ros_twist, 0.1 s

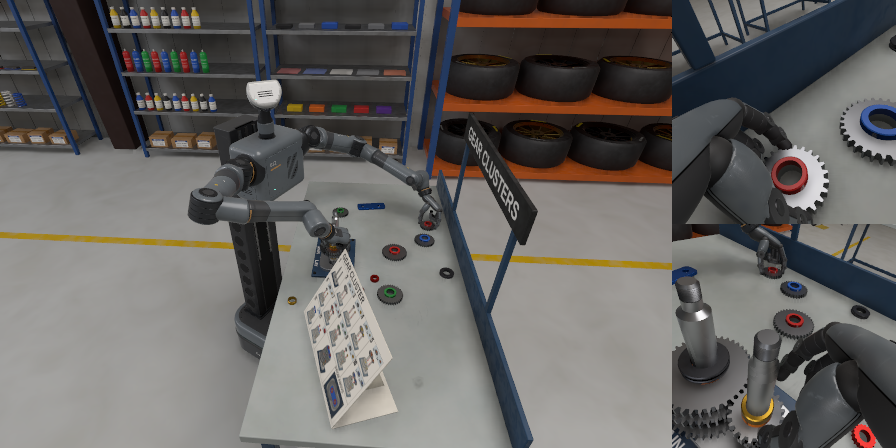R 434 -93 987, -34 24 -91, 68 73 -7, 29, tips 17 15 123, 26 78 125, 6 44 75, -13 40 66. L 639 400 864, -1 -43 -90, -99 -9 6, 39, tips 16 -9 124, 27 -84 125, 6 -44 70, -13 -40 61. Base. Camera 1040 -1033 1881, -44 68 -58, 84 54 0

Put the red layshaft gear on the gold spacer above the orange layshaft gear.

right_twist: {linear: {x: 0.046, y: -0.031, z: 0.073}, angular: {x: 0.00, y: 0.00, z: 0.00}}
right_gripper: {position: 0.029}
right_thumb: {thumb_x: 0.000, thumb_y: 0.000, thumb_z: 0.000}
right_index: {index_x: 0.000, index_y: 0.000, index_z: 0.000}
right_middle: {middle_x: 0.000, middle_y: 0.000, middle_z: 0.000}
right_ring: {ring_x: 0.000, ring_y: 0.000, ring_z: 0.000}
left_twist: {linear: {x: 0.000, y: 0.000, z: 0.000}, angular: {x: 0.00, y: 0.00, z: 0.00}}
left_gripper: {position: 0.024}
left_thumb: {thumb_x: 0.000, thumb_y: 0.000, thumb_z: 0.000}
left_index: {index_x: 0.000, index_y: 0.000, index_z: 0.000}
left_middle: {middle_x: 0.000, middle_y: 0.000, middle_z: 0.000}
left_ring: {ring_x: 0.000, ring_y: 0.000, ring_z: 0.000}
cmd_vel: {linear: {x: 0.000, y: 0.000}, angular: {z: 0.00}}
